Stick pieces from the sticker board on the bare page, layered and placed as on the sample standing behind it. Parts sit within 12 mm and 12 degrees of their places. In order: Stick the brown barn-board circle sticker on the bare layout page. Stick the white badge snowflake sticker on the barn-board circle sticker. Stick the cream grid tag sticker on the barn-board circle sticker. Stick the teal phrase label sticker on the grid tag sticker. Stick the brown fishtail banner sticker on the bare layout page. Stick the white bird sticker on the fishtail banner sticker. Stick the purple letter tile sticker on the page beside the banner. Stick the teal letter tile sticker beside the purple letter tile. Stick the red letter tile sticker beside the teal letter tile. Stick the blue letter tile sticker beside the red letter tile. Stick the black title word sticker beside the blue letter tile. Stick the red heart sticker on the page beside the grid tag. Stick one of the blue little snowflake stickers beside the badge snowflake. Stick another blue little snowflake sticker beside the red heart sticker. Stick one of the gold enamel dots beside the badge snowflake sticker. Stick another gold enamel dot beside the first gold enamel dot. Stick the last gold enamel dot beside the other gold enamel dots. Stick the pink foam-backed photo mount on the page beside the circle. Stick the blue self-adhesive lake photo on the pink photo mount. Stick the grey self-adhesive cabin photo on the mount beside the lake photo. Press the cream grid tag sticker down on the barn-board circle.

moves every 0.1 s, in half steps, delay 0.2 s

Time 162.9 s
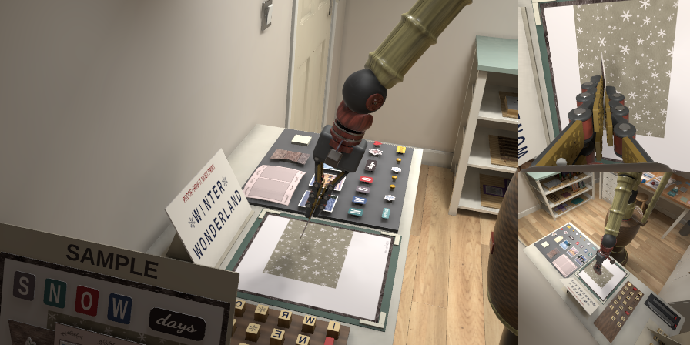C526 R537649515473596509592528472000e625505518

R501504480498500504500
R502498494
hold
R502496502
hold
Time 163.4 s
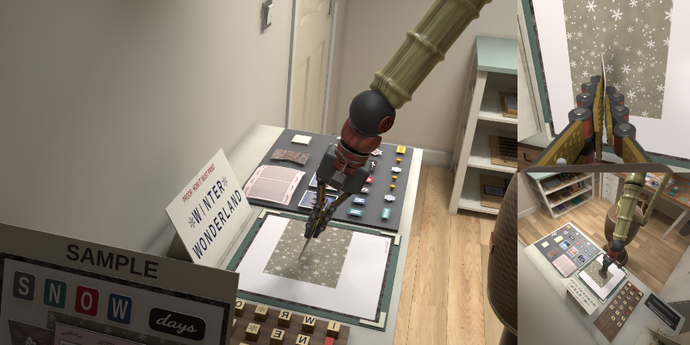C526 R537652507470595509591531472000e625506515

hold
R504496504
R504496506
hold
hold
hold
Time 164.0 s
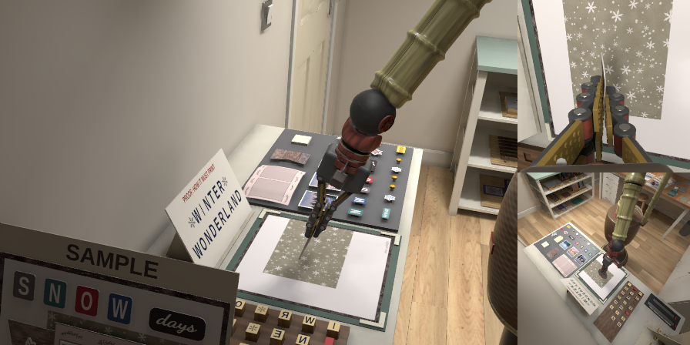C526 R537652508470595509591531472000e625506515

R512502497
R526506492
R537508490
R543508487
R547510487
R545512489500500496500
